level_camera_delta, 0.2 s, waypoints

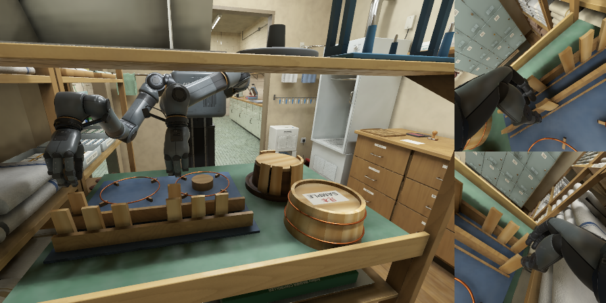R -420 256 516, 0 100 -4, 22 -4 -97, 28, tips 17 25 124, 26 69 125, 6 69 125, -13 40 67. L -155 259 565, -5 97 23, -21 -24 95, 22, tips 14 -8 124, 24 -46 119, 6 -47 117, -13 -40 66. Base. Camera 1227, 0 32 95, 100 -1 0

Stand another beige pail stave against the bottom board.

R498507500500500500499t500500500i500500500m500499500r500500500 L499507499500500500501t500501500i500500500m500500500r500500500 B500500500
